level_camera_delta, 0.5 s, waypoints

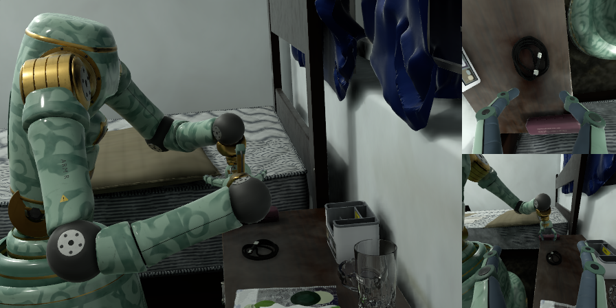R -17 307 1049, -11 7 99, 99 1 11, 83, tips 0 -50 96, 0 49 97. L -6 452 1312, 12 99 0, -96 12 26, 46, tips 0 29 97, 0 -28 97. Camera 552, -2 25 97, 100 8 0

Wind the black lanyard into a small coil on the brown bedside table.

R500500500 L480437502497500485537t500517499i500480499
